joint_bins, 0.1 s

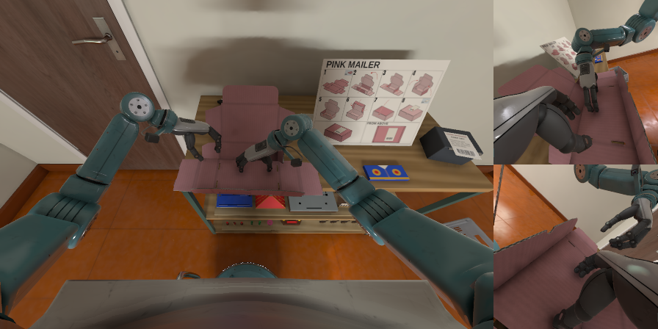R joints 46 13 -40 84 60 -80 -49, 489 -30 781, 0 0 -100, 3 100 0, 85, tips 15 -3 124, 21 96 125, 4 96 125. L joints 45 28 -27 93 76 -82 -19, 497 123 865, -25 -25 -94, -54 84 -7, 44, tips 15 -17 125, 21 -76 126, 4 -77 125. Torso joints 258. Base. Head 0 56. Camera 159 0 1300, 56 0 -83, 0 -100 0

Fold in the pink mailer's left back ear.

128 127 128 124 128 130 125 225 128 128 128 128 128 128 128 128 128 125 129 132 125 127 131 137 117 128 128 128 128 128 128 128 128 128 128 128 128 128 128 128
